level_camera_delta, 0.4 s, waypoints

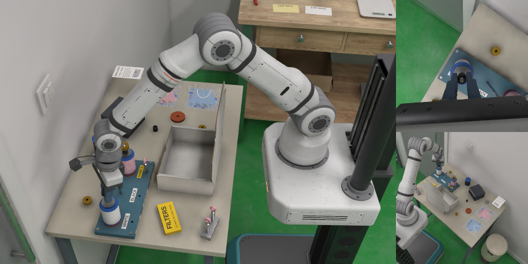R -262 1045 819, -14 99 -8, -49 0 87, 16. Base. Camera 1182, 0 70 72, 100 0 0

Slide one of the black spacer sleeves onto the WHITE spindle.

R500516500500500500512 B500500500
